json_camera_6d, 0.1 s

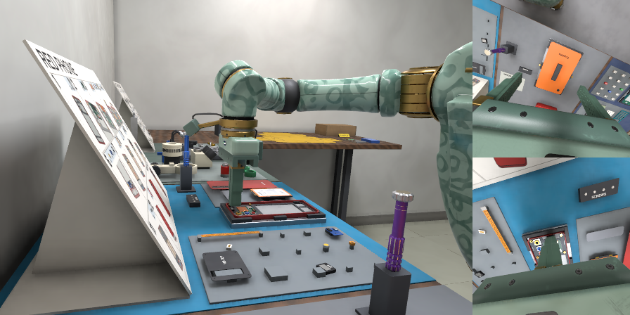R -2 79 629, -4 98 18, -26 -18 95, 0. L 232 -29 147, -4 98 18, 40 18 -90, 110. Base. Camera 221, 5 -98 -18
{"right": {"position": [-0.002, 0.079, 0.629], "rotation": [-0.963, 0.005, -0.268, -0.265, -0.181, 0.947], "gripper": 0.000}, "left": {"position": [0.232, -0.029, 0.147], "rotation": [0.914, -0.032, 0.405, 0.404, 0.179, -0.897], "gripper": 0.110}, "base": [0.000, 0.000, 0.000]}

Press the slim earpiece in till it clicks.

{"right": {"position": [-0.002, 0.080, 0.629], "rotation": [-0.963, 0.005, -0.268, -0.264, -0.181, 0.947], "gripper": 0.000}, "left": {"position": [0.232, -0.029, 0.147], "rotation": [0.914, -0.031, 0.405, 0.404, 0.179, -0.897], "gripper": 0.110}, "base": [0.000, 0.000, 0.000]}
